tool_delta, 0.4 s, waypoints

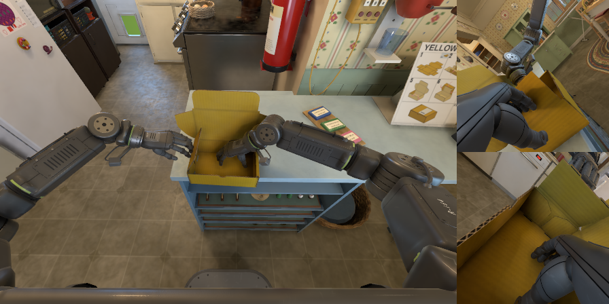R 17 531 350, -2 100 1, -99 -2 14, 73, tips 13 -4 105, 18 81 106, 4 82 104, -10 83 103, -23 83 88. L -153 457 329, 40 91 8, -91 41 0, 40, tips 13 -24 105, 17 -73 107, 3 -80 105, -10 -84 103, -24 -86 86. Base. Head 0 52. Camera 1344, 0 80 60, 100 0 0

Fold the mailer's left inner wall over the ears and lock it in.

R500499510501501500484t500511501i500496500m499497501r500500500l500500500 L502463524507498502527t499525499i500495498m500502500r500505500l500501501 B500500500
